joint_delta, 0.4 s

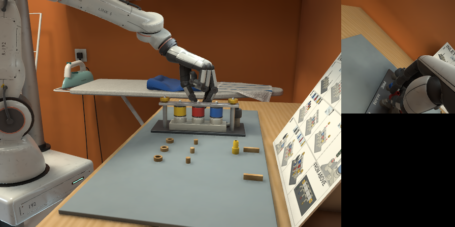R joints -56 -1 113 -58 49 47, 452 404 88, 15 -8 -99, 92 37 11, 0, tips 21 57 176, 34 79 178, 9 76 177, -15 61 79, -32 60 72. Torso joints 368. Base. Camera 872 -500 320, -49 83 -26, 86 50 -1

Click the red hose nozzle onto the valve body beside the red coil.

R512491512534464467500t502512496i497490496m500497499r500500500l501500500 B500500500
